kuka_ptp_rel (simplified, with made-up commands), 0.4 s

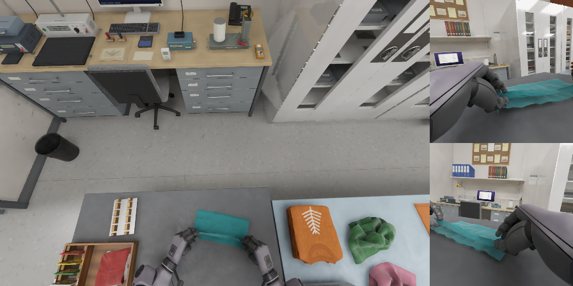R joints -44 10 74 156 -52 -129, 109 -136 832, 48 57 -66, 84 -9 53, 9, tips 15 35 124, 21 58 126, 5 60 125, -11 40 63, -27 38 56. L joints -40 7 82 136 -46 -115, 146 91 834, 38 -64 -67, -85 6 -53, 9, tips 15 -36 124, 21 -59 126, 5 -60 125, -12 -42 63, -27 -38 56. Torso joints 641. Base. Camera 220 -2 1732, 41 -1 -91, -3 -100 0

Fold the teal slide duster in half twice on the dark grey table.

R: PTP_REL {A1 -0.73, A2 0.11, A3 1.37, A4 -0.57, A5 1.59, A6 1.09}
R: GRIP(21.8)
R: SET_thumb({thumb_x 0.1, thumb_y -0.2, thumb_z -0.3})
R: SET_index({index_x -0.1, index_y 1.8, index_z -0.9})
R: SET_middle({middle_x 0.0, middle_y 0.2, middle_z -0.7})
R: SET_ring({ring_x 0.2, ring_y 0.2, ring_z 1.9})
R: SET_little({little_x -0.8, little_y 0.3, little_z 1.1})
L: PTP_REL {A1 -0.62, A2 -0.01, A3 1.42, A4 -1.28, A5 1.27, A6 1.77}
L: GRIP(21.9)
L: SET_thumb({thumb_x 0.2, thumb_y 0.8, thumb_z 0.0})
L: SET_index({index_x 0.5, index_y -0.5, index_z -1.5})
L: SET_middle({middle_x 0.0, middle_y -0.2, middle_z -0.4})
L: SET_little({little_x -0.8, little_y -0.3, little_z 1.1})
